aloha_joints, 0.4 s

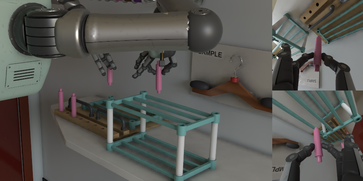R joints 93 55 -76 119 -72 1 17, 547 -142 295, 34 41 -84, -76 65 1, 13, tips 0 -15 144, 23 84 143, 0 16 146, -23 77 145. L joints 114 52 -107 123 -56 -2 30, 546 127 271, 39 -36 -85, 68 74 0, 13, tips 0 16 144, 23 -84 143, 0 -15 145, -23 -81 144. Torso joints 805. Base. Camera -411 -1058 593, 66 71 -27, 74 -68 2
[1.987, 0.901, -1.861, 2.147, -0.976, -0.041, 0.529, 0.10, 0.000, 0.016, 0.144, 0.023, -0.084, 0.143, 0.000, -0.015, 0.145, -0.023, -0.081, 0.144, 1.616, 0.962, -1.320, 2.079, -1.261, 0.016, 0.295, 0.11, 0.000, -0.015, 0.144, 0.023, 0.084, 0.143, 0.000, 0.016, 0.146, -0.023, 0.077, 0.145, 0.805, 0.000, 0.000, 0.000]

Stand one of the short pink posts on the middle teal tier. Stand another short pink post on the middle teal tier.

[2.004, 0.605, -1.827, 2.063, -1.050, -0.133, 0.927, 0.00, 0.000, -0.011, 0.129, 0.023, -0.088, 0.140, 0.000, 0.026, 0.118, -0.023, -0.081, 0.145, 1.625, 1.159, -1.327, 2.038, -1.272, 0.042, 0.232, 0.00, 0.000, 0.013, 0.128, 0.023, 0.088, 0.140, 0.000, -0.026, 0.119, -0.023, 0.078, 0.145, 0.806, 0.000, 0.000, 0.000]
